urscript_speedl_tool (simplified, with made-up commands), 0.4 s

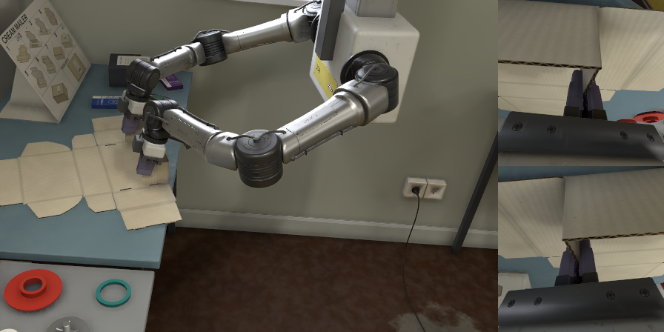R -269 908 1465, -23 97 -12, 48 1 -88, 2. L -193 907 1264, -25 97 -6, 24 0 -97, 2. Base. Camera 965, 5 57 82, 100 -10 0

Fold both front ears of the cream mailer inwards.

right: speedl(in_tool([0.026, 0.063, -0.005, -0.14, 0.00, -0.53]), a=5)
right: rq_move(246)
left: speedl(in_tool([0.021, -0.025, -0.006, 0.18, -0.01, 0.69]), a=5)
left: rq_move(246)
set_base([0.000, 0.000, 0.000])
